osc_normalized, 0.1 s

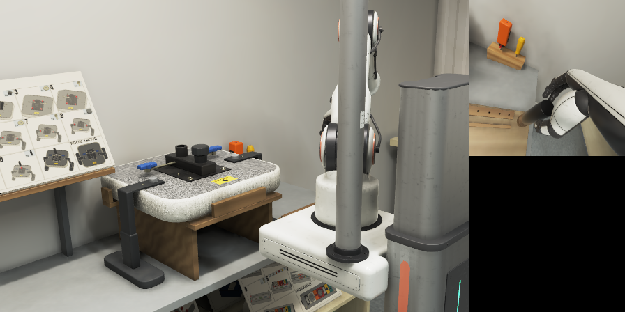R 513 -544 218, 0 1 -100, 94 -34 0, 64, tips 21 24 177, 33 109 178, 9 109 178, -14 57 93, -30 56 85. Base. Camera -692 1026 748, 72 -64 -27, -67 -74 -3

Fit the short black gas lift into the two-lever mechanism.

[-0.001, 0.001, -0.021, 0.000, 0.000, 0.000, 0.06, 0.000, 0.000, 0.000, 0.000, 0.000, 0.000, 0.000, 0.000, 0.000, 0.000, 0.000, 0.000, 0.000, 0.000, 0.000, 0.000, 0.000, 0.000]
